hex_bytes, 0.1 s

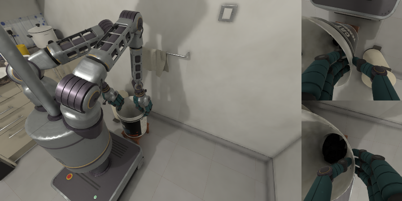R -91 997 897, 11 99 5, 95 -9 -31, 0, tips 0 -13 231, 37 8 234, 0 13 234, -37 6 234. L -368 999 982, 26 96 7, -92 23 31, 0, tips 0 14 231, 37 -17 234, 0 -12 234, -37 -17 234. Camera 1507, -2 69 72, 100 4 0

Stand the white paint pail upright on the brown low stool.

800800800800800800FFB800800800800817801800817801800817801800800805800800800FFF8008128028007EF8018007E98038007E9802
